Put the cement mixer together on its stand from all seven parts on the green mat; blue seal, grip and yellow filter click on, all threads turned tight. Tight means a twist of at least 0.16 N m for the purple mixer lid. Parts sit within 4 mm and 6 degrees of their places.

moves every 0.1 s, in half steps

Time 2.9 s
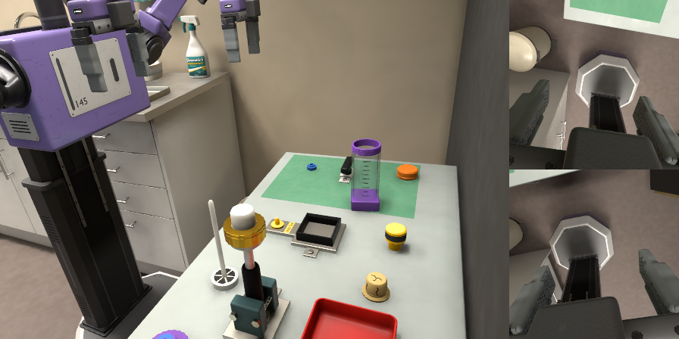C526 R440531409500600500455500411094e365480372 L491537480500600500455500411094e463479559

hold
B504500498
B515500491
B530500482
B545499472
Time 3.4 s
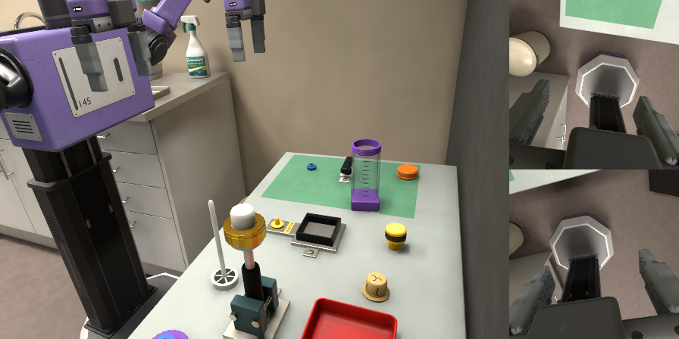C526 R443530404501600499453500412094e367480370 L496536474501600499453500412094e469479554

R510506491 B556498465
L508504492 B563498461
B565498462
B563498463
B556498466
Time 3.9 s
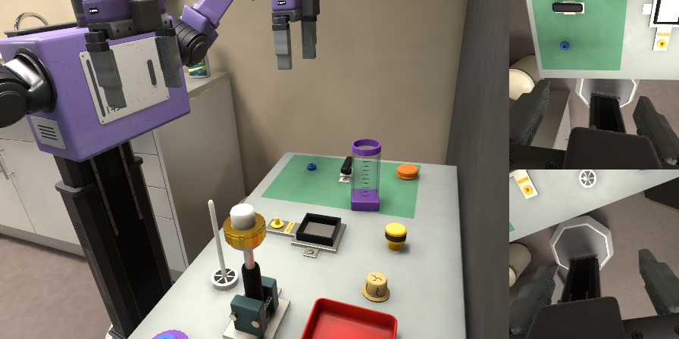C526 R459531379500600500441500419094e378480357 L521537441500600500442500419094e502479526

B545499473
B531499482
R495496505 B516500490
L492496508
hold
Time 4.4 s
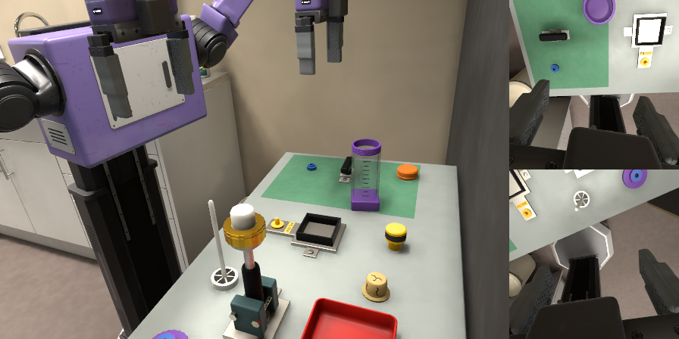C526 R464531370500600500438500422094e382480350 L528537429500600500438500422094e517479512

hold
hold
L505502496
hold
hold
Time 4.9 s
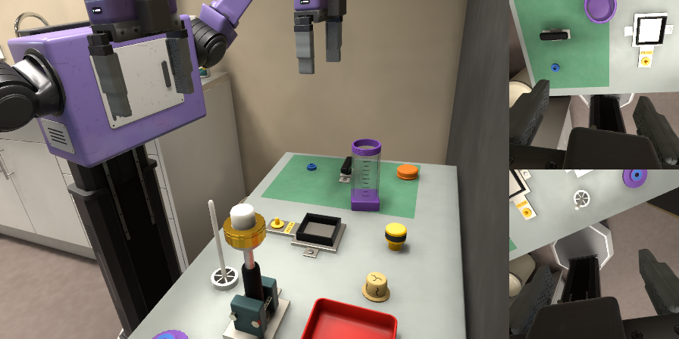C526 R464531370500600500438500422094e382480350 L528537429500600500438500422094e516479512

hold
R496508495500508500500 L508514483500500500464
R496522485500518500500 L518530460
R492538473500532500500 L531552431
R490546465500540500500 L540564412
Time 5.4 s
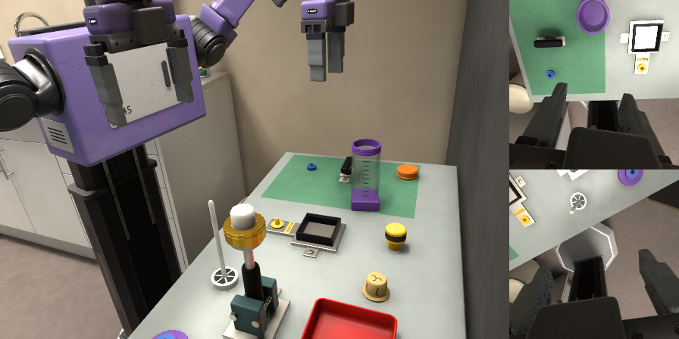C526 R463534368500600500429500429094e381482349 L531542422500600500438500422058e518479507

R487552460500546500500 L545574402e527532397
R487552460500548500500 L546578398e526542393
R487552462500548500500 L546580398e522552392
R490550463500546500500 L546580398e515558392
R489544470500540500500 L545584400
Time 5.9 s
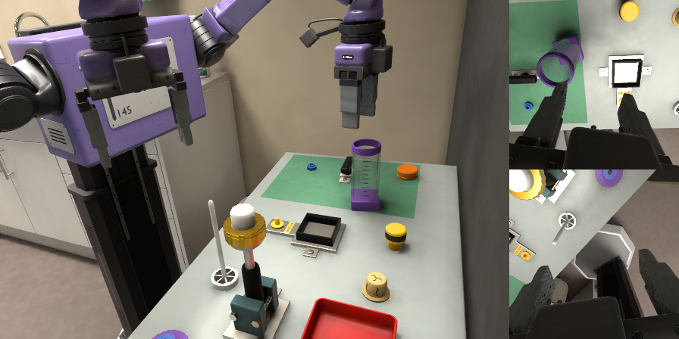C526 R460545359500600500409500458094e378487345 L541559401499600501438500422058e522488484

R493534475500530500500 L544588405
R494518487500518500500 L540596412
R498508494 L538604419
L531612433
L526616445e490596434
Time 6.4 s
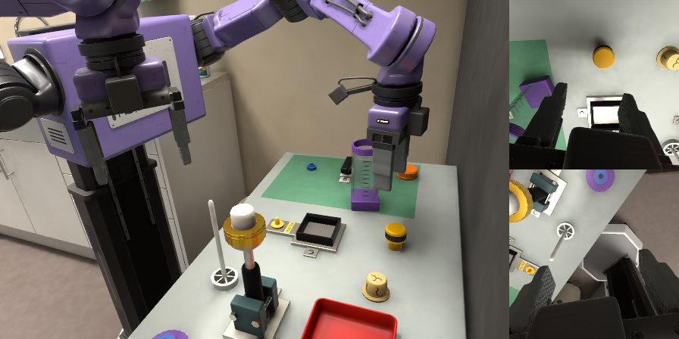C526 R459549357500600500405500468094e377489344 L549580384499600501438500422058e522505462

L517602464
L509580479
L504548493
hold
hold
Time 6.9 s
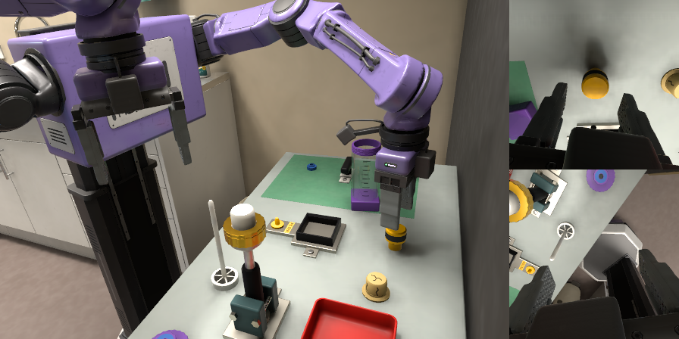C526 R459549357500600500405500468094e377489344 L550593380500600500438500422058e521516456

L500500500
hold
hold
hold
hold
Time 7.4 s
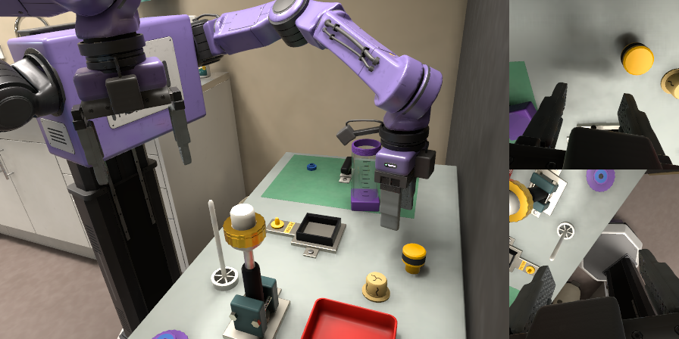C526 R459549357500600500405500468094e377489344 L550593380500600500438500422058e521516456

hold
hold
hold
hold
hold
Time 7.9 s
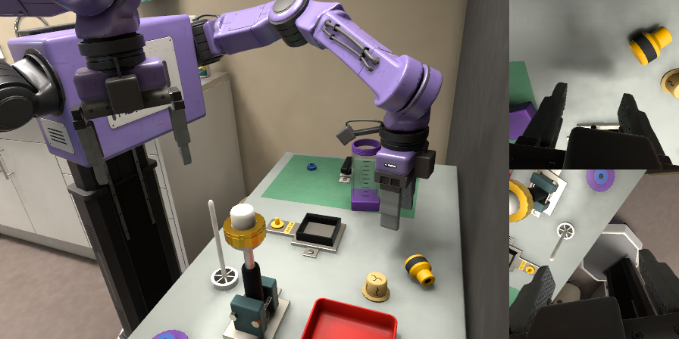C526 R459549357500600500405500468094e377489344 L550593380500600500438500422058e521516456

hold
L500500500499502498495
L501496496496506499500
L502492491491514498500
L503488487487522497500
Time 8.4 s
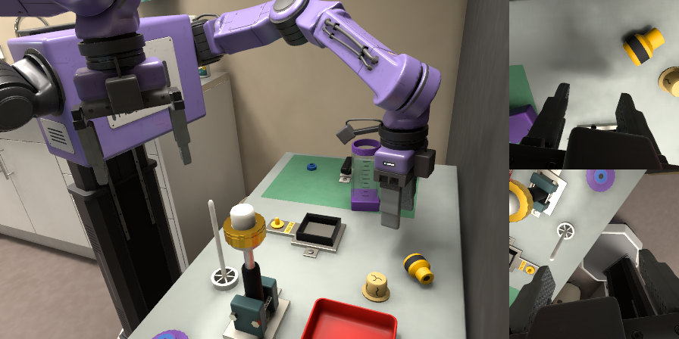C526 R459549357500600500405500468094e377489344 L551592379501600497434498425053e521516456

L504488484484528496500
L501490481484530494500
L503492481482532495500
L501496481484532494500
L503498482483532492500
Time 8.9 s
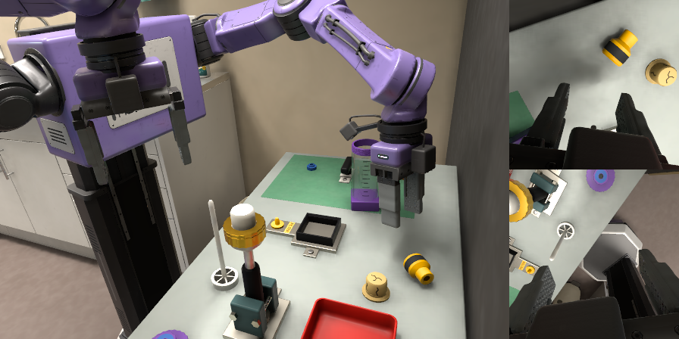C526 R459549357500600500405500468094e377489344 L551591375502599485419493442053e523514460

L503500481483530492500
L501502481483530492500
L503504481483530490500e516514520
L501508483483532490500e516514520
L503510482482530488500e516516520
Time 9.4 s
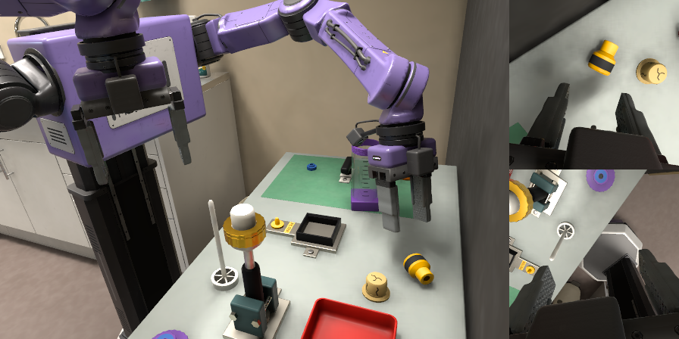C526 R459549357500600500405500468094e377489344 L552592371504596472407493463053e526516464

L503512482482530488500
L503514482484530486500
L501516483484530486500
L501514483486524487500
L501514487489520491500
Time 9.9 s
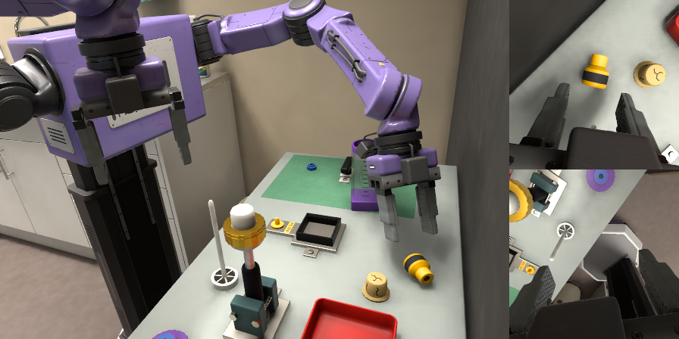C526 R459549357500600500405500468094e377489344 L552595368506592460401499483053e528519467

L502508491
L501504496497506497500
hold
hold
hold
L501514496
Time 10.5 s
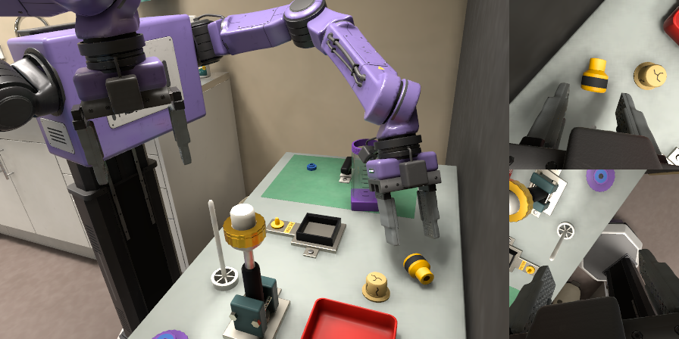C526 R459549357500600500405500468094e377489344 L552595367506591458401501487053e529520467

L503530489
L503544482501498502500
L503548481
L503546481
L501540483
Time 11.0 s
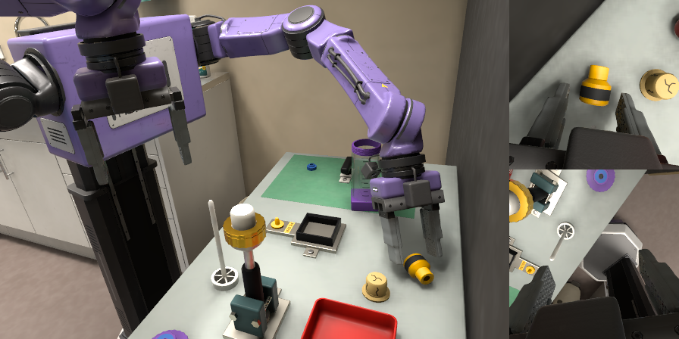C526 R460549357500600500405500468094e377489344 L553603364506591459401500486053e527526462

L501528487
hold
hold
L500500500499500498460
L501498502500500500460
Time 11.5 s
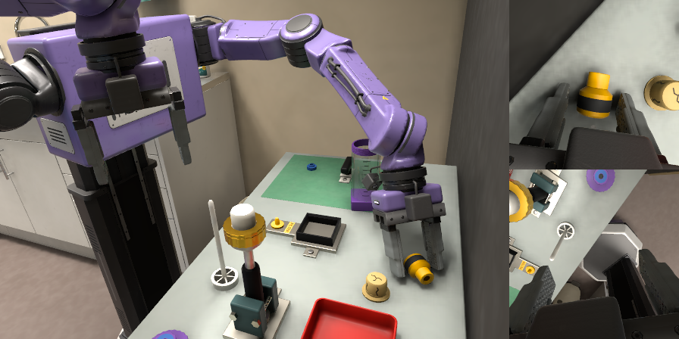C526 R459549357500600500405500468094e377489344 L553607362506591458401500486048e525529460

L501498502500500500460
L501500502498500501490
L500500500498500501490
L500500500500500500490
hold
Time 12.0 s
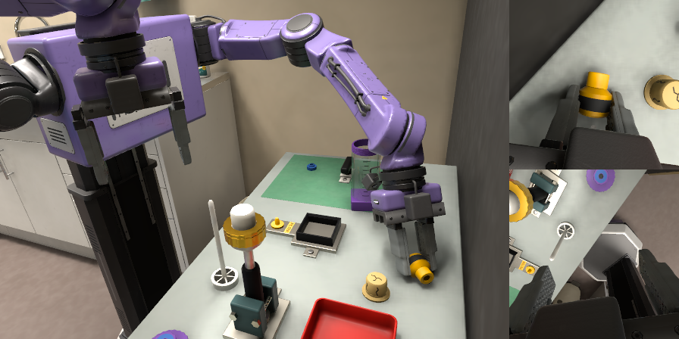C526 R459549357500600500405500468094e377489344 L553607362506590458401500486032e525529460

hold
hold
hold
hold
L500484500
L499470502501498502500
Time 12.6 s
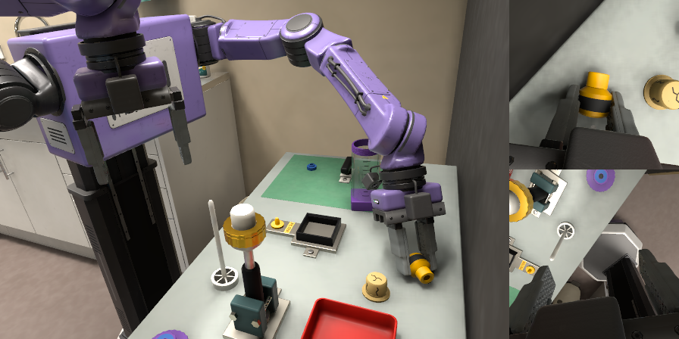C526 R460549357500600500405500468094e377489344 L553606362506591458401500486032e525528460

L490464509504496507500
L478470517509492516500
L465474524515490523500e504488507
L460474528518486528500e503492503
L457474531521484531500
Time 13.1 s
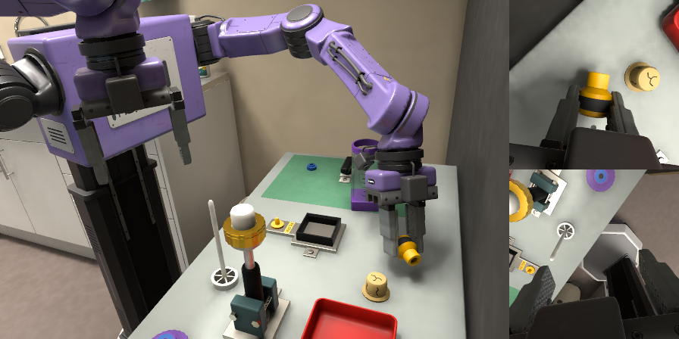C526 R459549357500600500405500468094e377489344 L547599366496594466403489479032e526524462

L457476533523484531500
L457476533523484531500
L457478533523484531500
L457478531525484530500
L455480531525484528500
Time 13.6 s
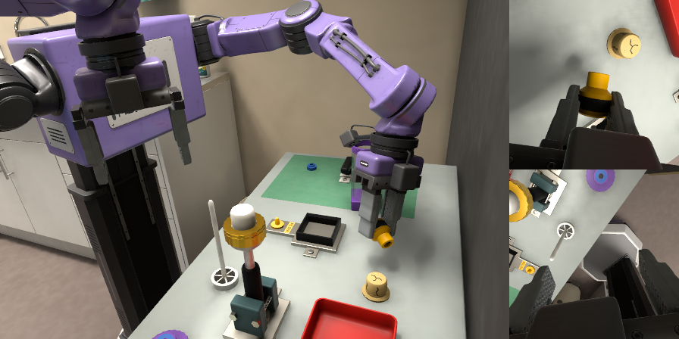C526 R459549357500600500405500468094e377489344 L539595373478596481411472464032e526522462

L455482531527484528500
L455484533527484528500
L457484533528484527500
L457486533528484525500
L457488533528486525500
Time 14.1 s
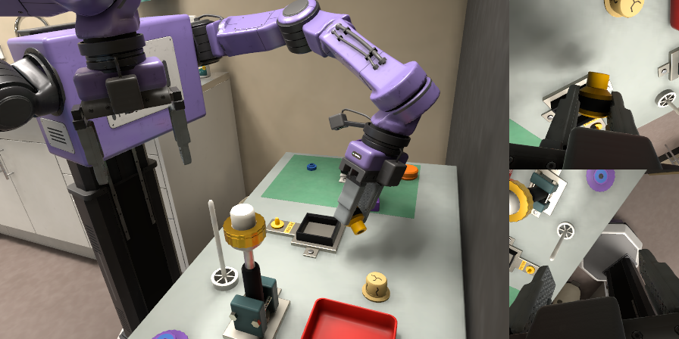C526 R459549357500600500405500468094e377489344 L529591380461592496422465448032e525521460

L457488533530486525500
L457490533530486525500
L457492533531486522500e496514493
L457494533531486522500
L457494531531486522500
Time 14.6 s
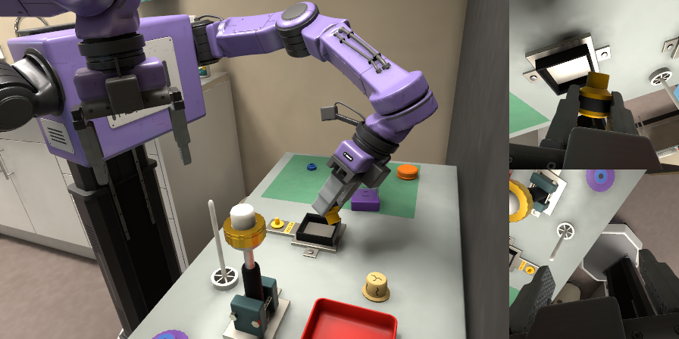C526 R459549357500600500405500468094e377489344 L520589387446584510435466432032e524523458

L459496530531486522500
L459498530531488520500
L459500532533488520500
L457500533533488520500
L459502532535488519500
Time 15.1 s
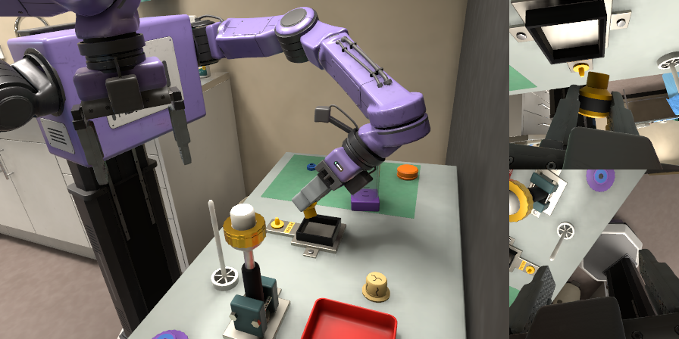C526 R459549357500600500405500468094e377489344 L511589393433571522446475419032e523525457

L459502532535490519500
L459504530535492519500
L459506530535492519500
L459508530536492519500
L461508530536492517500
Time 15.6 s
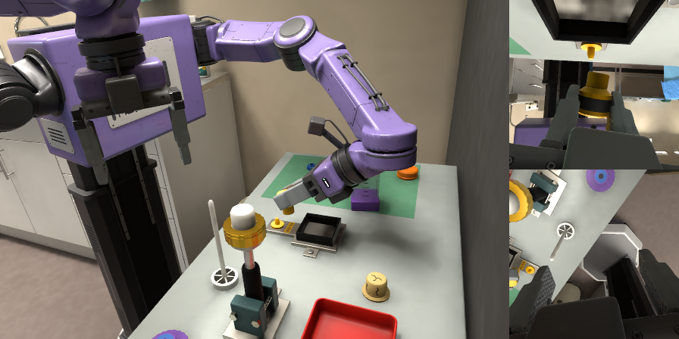C526 R459549357500600500405500468094e377489344 L503590400422553534455490412032e522529455

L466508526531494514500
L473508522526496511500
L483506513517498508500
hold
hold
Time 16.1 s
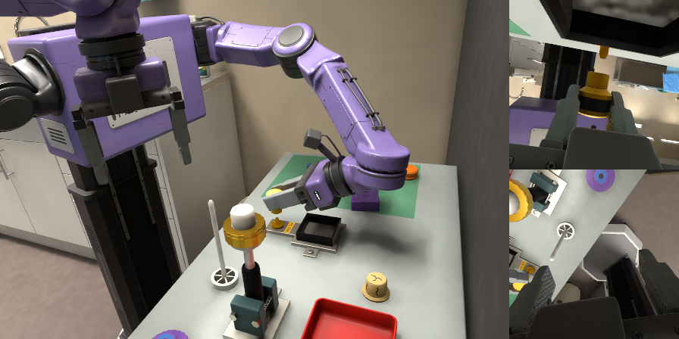C526 R459549357500600500405500468094e377489344 L498592403418542539457500410032e521533454

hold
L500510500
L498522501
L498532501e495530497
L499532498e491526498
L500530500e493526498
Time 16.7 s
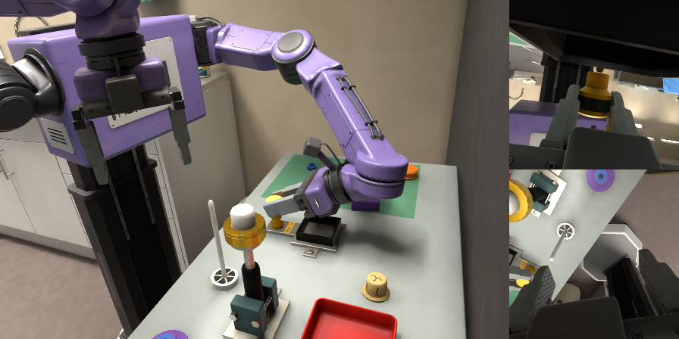C526 R459549357500600500405500468094e377489344 L498596403418542539457500410032e520537454

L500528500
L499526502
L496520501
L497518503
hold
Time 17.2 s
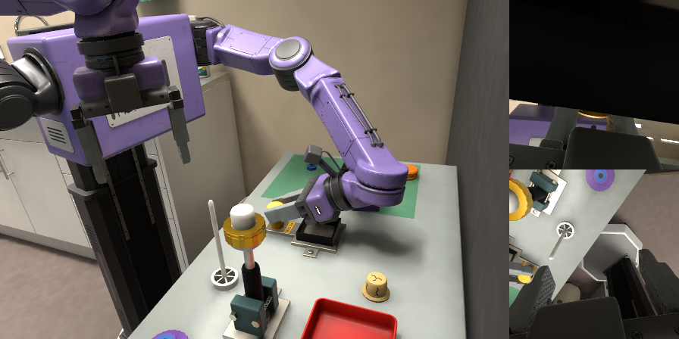C526 R459549357500600500405500468094e377489344 L498599403418542539457500410032e518539453

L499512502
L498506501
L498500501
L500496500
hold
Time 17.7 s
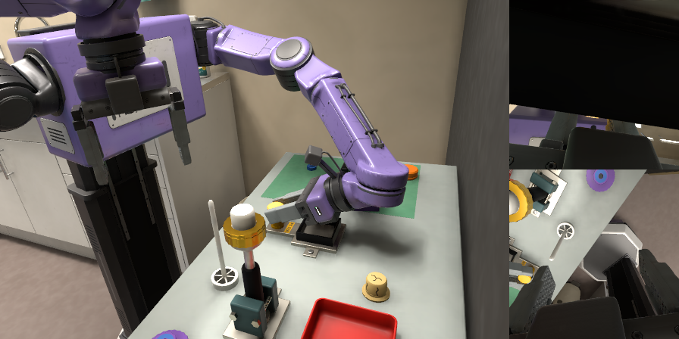C526 R460549357500600500405500468094e377489344 L498599403418542539457500410032e519539453

hold
hold
L500496500499500498526
hold
L501498502
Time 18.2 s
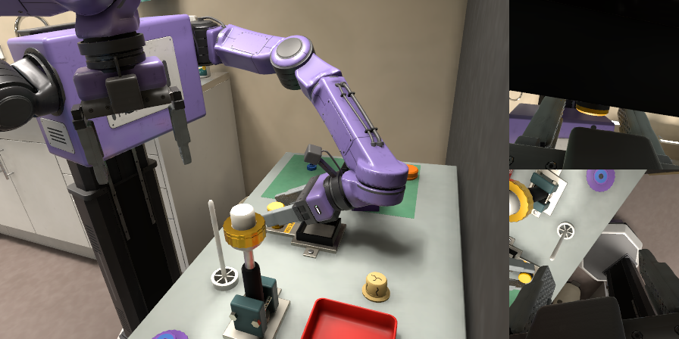C526 R459549357500600500405500468094e377489344 L498598403418543539457500410058e519538453

L501500502500500500500
L502496499
L502480499496500495500
L502458499494500487500
L502436499490500480500
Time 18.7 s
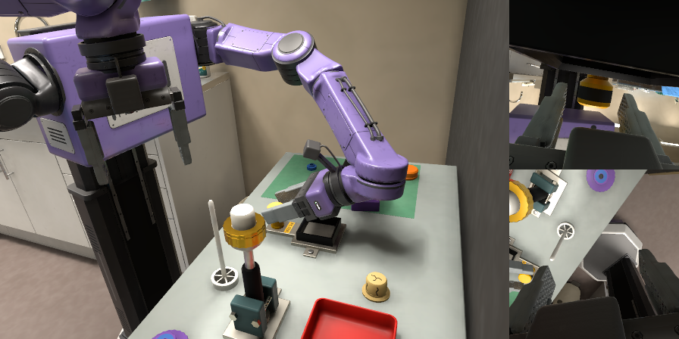C526 R460549357500600500405500468094e377489344 L498596403419545538457500410058e521535454

L502428501489500476500
L507434502490500478500
L514446504490500480521
L528452511490500478500e516444535
L542452515487500475500e517442547
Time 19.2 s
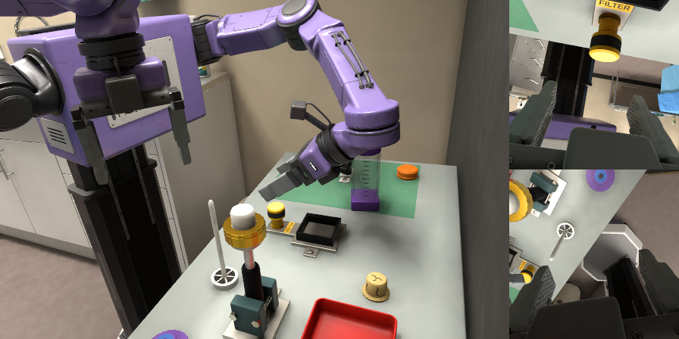C526 R459549357500600500405500468094e377489344 L500583403428560534457500410079e525518461

L552450521486500471500
L554450522485500467500
L556454524485500467500
L556460522485500467500
L558466523485500467500
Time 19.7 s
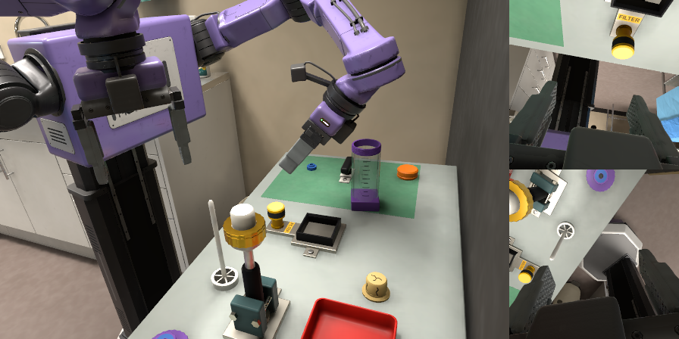C526 R459549357500600500405500468094e377489344 L512573408444579526458500409079e528505473

L558470523485500467500e505460555
L558474523485500467500e505466555
L556480522485500467500e504472553
L558484521485500467500e502472551
L558490521484500465500e500476552
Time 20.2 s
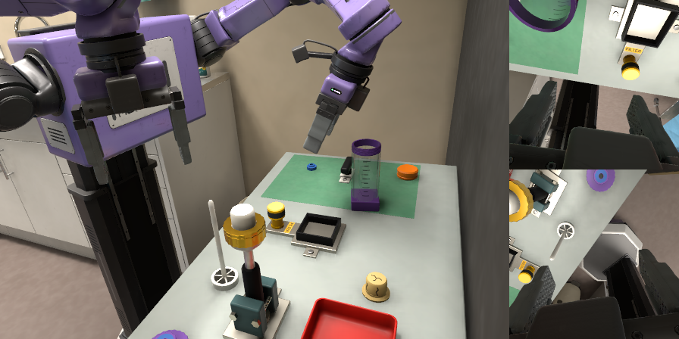C526 R460549357500600500405500468094e377489344 L524568412465592516457499410079e528498484

L558494521484500465500e501480554
L558500521485500467500e502488551
L558504523485500467500e502490551
L558508521486500466500e503496549
L551510519488500470500
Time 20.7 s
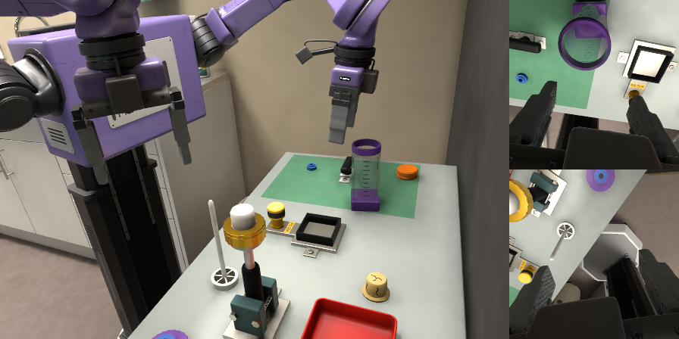C526 R460549357500600500405500468094e377489344 L537568417489599505457499410079e529495495

L540510516489500476500
L524506510
L512502505
L504500501499500498500
hold
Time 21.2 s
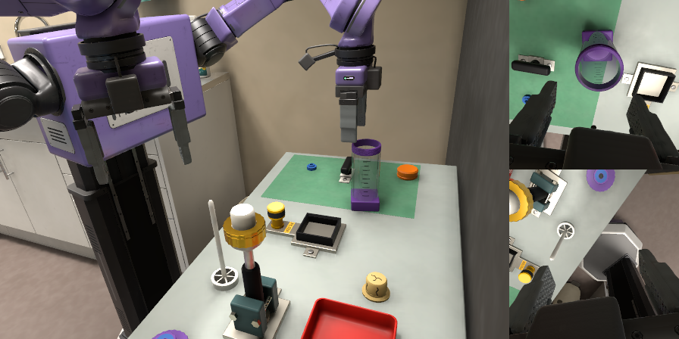C526 R459549357500600500405500468094e377489344 L542569419500600500457500410079e529495500

hold
L512510492
L525522487
L533542483
L529556486
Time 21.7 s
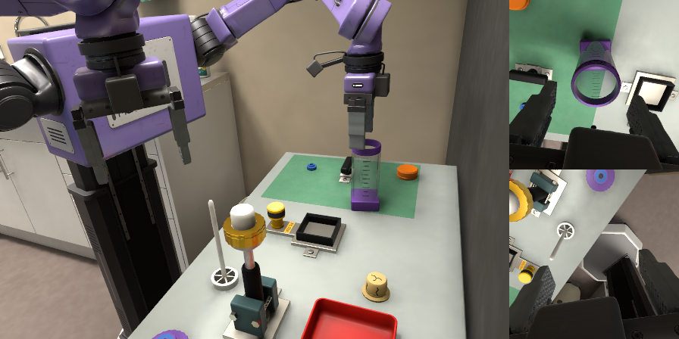C526 R459549357500600500405500468094e377489344 L546573417500600500457500410079e530496497

L518556491
L507546496e509524489
L502528499
hold
hold
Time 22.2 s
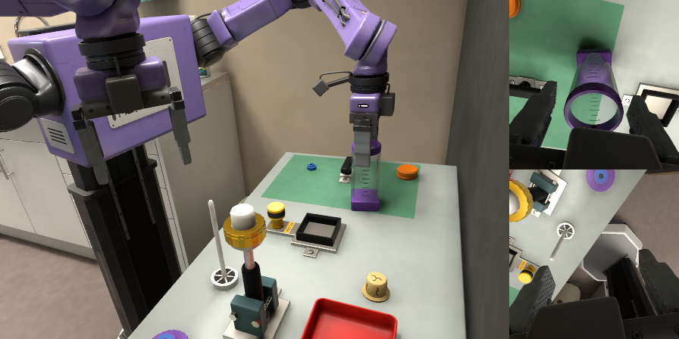C526 R459549357500600500405500468094e377489344 L547581416500600500457500410079e532501495

L500500500500500500460
L500500500500500500460
L500498500500500500460
L500500500500500500490
L500500500500500500490
L500500500500500500490
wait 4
L498476499500504500500
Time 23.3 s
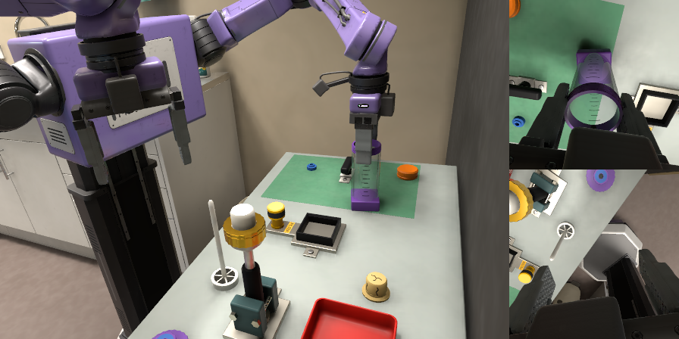C526 R459549357500600500405500468094e377489344 L547581416500600500457500410054e532501495

L490450493500508500500
L468426476500516500500
L444420455500522500500e482468472
L419436433500526500500e480474452
L405458421500526500500e478480436
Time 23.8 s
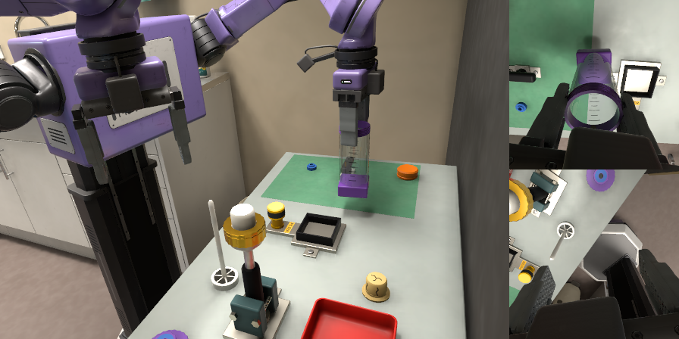C526 R459549357500600500405500468094e377489344 L538567408500600500446500416054e529495491

L400484416500522500500e474484422
L402498417500514500500e473490420
L419510433500508500500e477498432
L441518452e484504449
L468518474
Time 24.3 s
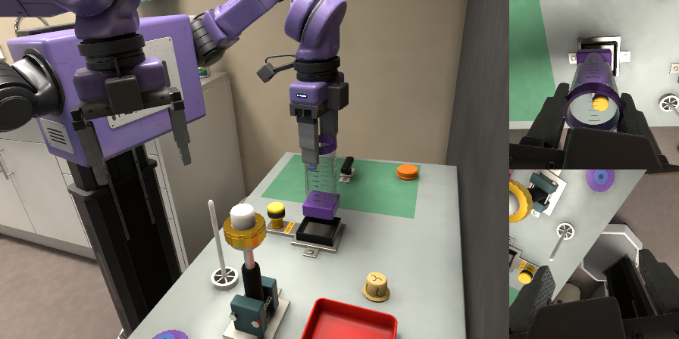C526 R459549357500600500405500468094e377489344 L520568394500600501438501421054e523493476

L487510489
hold
hold
hold
L500516500
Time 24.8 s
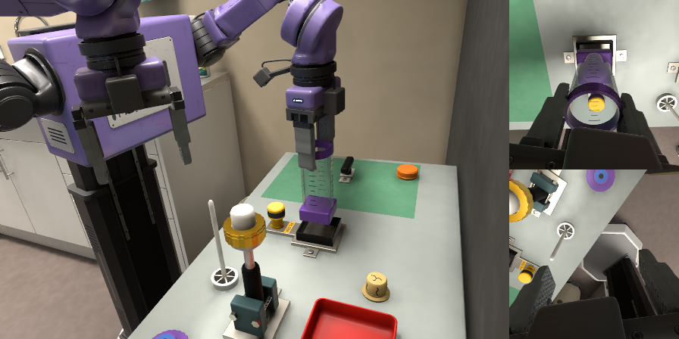C526 R459549357500600500405500468094e377489344 L519569393500600500438500421054e523494474

L500534500500498500500
L501544502
L500540500
L500536500
L500536500e509522495
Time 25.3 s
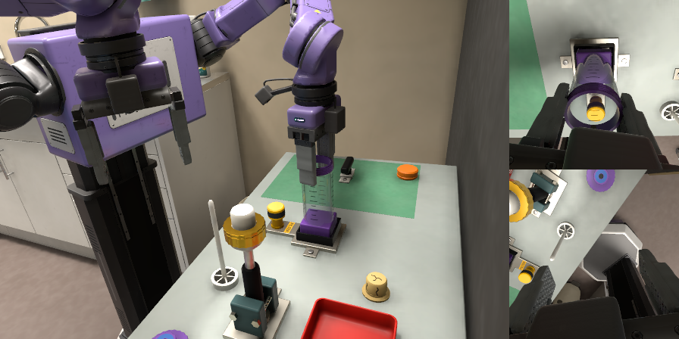C526 R460549357500600500405500468094e377489344 L519577393500600500439500421054e524496473

L501536502
L501540502
L501532502500500500500
hold
L501520502
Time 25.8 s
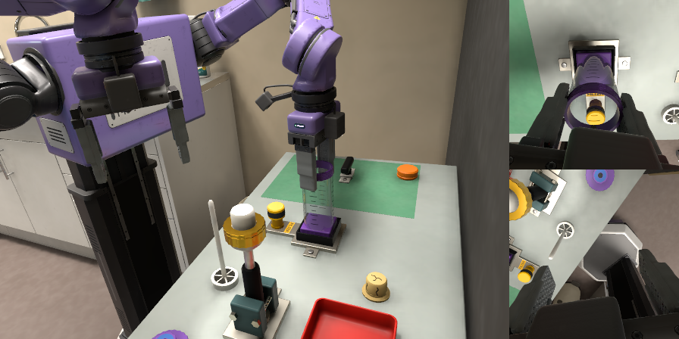C526 R459549357500600500405500468094e377489344 L520579393501600499439500421054e525498472

L501512502
L501508502
L501504502
hold
hold
hold
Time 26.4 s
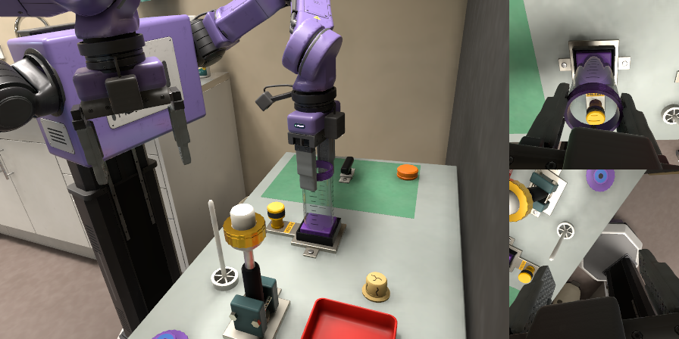C526 R459549357500600500405500468094e377489344 L520579393501600499439500421054e524498473

L501504502500500500525
hold
hold
hold
L498486501
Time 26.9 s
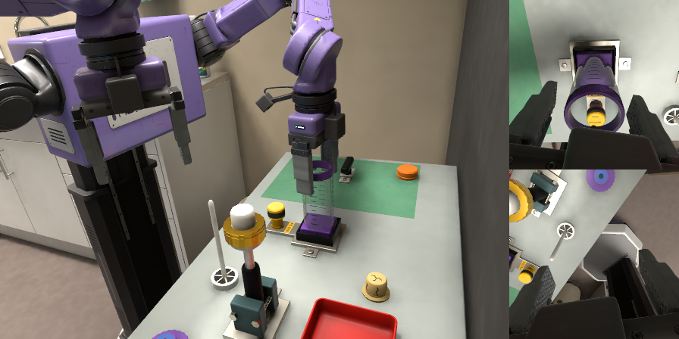C526 R460549357500600500405500468094e377489344 L520579393500600499439500421079e525498473

L498464501
L503432503
L511406509e492466523
L532406526e499470540
L559434548e512486557
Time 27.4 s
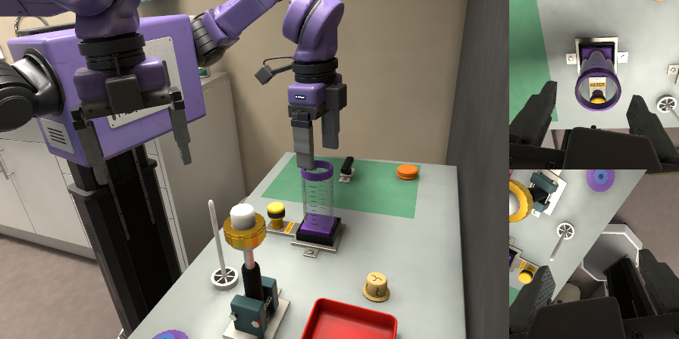C526 R459549357500600500405500468094e377489344 L521566394501600499439500421079e523492477

L584476570502500501491e524504570
L597514581e531520574
L600538582e533530572
L599552580e532538568
L594558577e528542563
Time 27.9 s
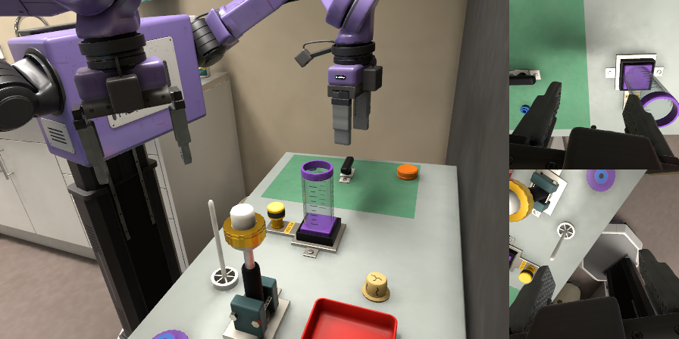C526 R460549357500600500405500468094e377489344 L540567410500600500439500421070e529496492

L592562576
L592566576
L592568576
L591570574e515548546
L591570574e514550542
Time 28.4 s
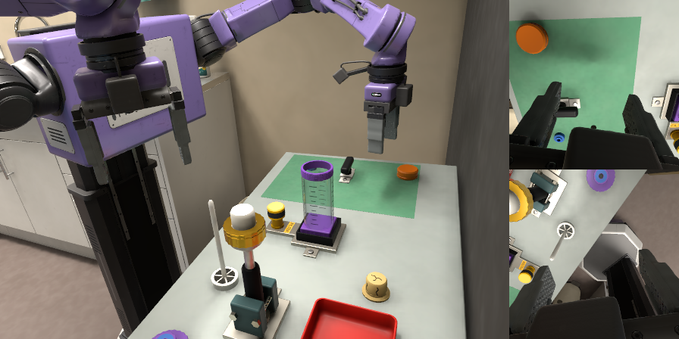C526 R460549357500600500405500468094e377489344 L560581426500600500439500421070e533505503

L589572573e512550534
L586572571e509546526
L576568562
L559560548
L537542529
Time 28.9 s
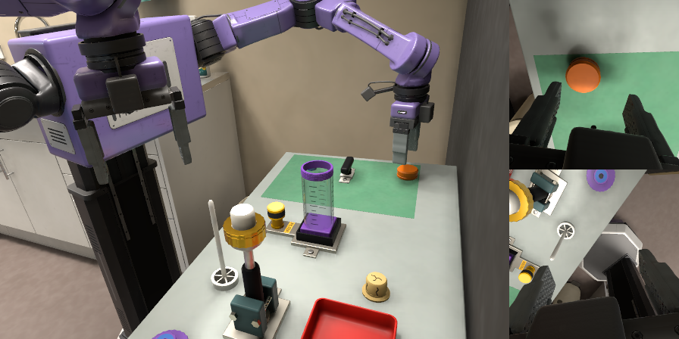C526 R460549357500600500405500468094e377489344 L577596440500600500439500421070e536515508

L519522515
L505508505
hold
hold
hold
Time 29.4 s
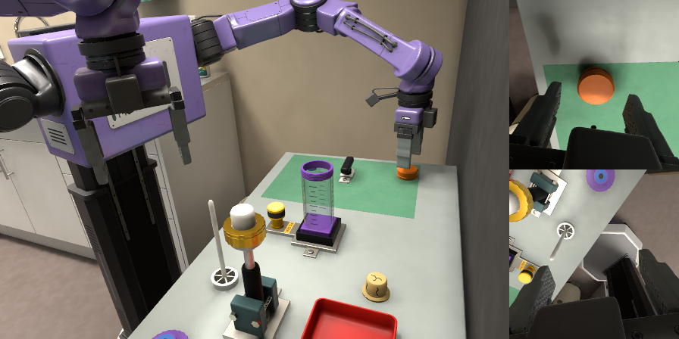C526 R459549357500600500405500468094e377489344 L580599442500600500439500421070e536516508

L499516498
L497532497
L497542497
L499540498
L500526500
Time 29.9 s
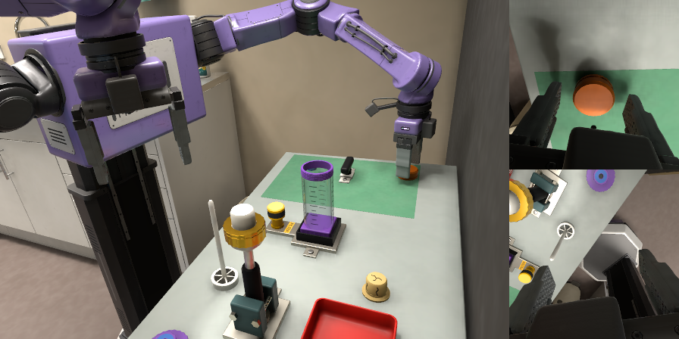C526 R460549357500600500405500468094e377489344 L580605441500600500439500421070e536518506

hold
hold
L500500500500500500460
L500500500500500500460
L500500500500500500460
